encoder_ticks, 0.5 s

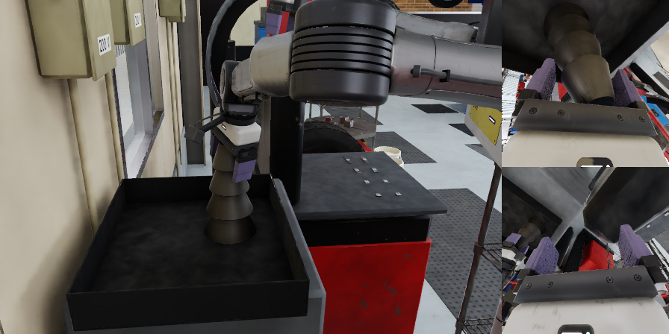R joints 103 48 -75 95 -83 106 71, 542 -272 388, 15 6 -99, -36 -93 -11, 94. L joints 103 36 -111 101 -89 60 112, 568 137 164, 21 -18 -96, 71 -64 28, 83. Torso joints 575. Base. Camera 336 876 467, 23 -90 -38, -97 -25 0
3217,2592,1200,3125,1105,3249,2852,94,3217,2459,780,3193,1040,2727,3323,83,575,0,0,2048

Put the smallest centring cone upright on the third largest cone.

3218,2592,1201,3124,1105,3249,2851,94,3305,2518,809,3256,1108,2799,3310,83,575,0,0,2048
